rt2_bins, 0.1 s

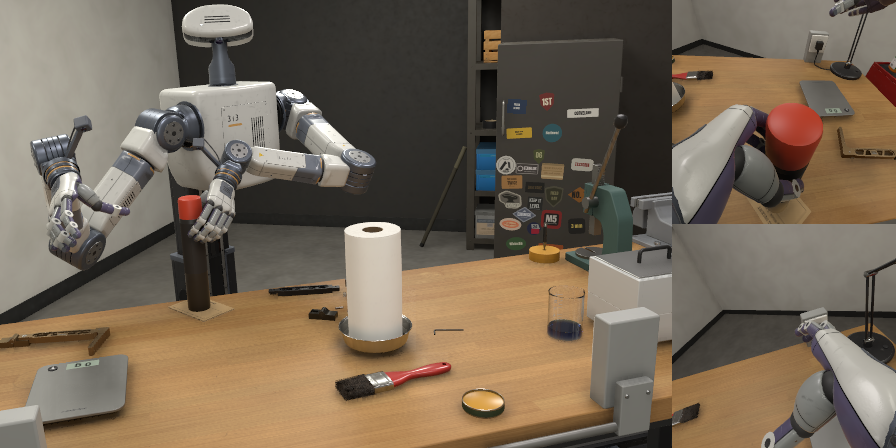R 432 -606 305, 68 36 -64, 48 -88 1, 96, tips 15 -36 106, 21 130 107, 4 131 108, -12 131 104, -30 124 85. L 252 -295 196, -31 -60 -74, -90 44 2, 47, tips 15 -15 125, 21 -76 125, 5 -78 125, -12 -72 122, -28 -72 109. Base. Camera 1503 -1202 619, -64 72 -27, 75 65 -4

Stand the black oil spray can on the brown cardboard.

0 128 128 128 128 128 128 0 128 128 128 128 128 128 128 128 128 128 128 128 128 128 128 128 128 128 128 128 128 120 128 130 128 128 126 128 128 126 128 128 126 128 128 126 128 128 128 128
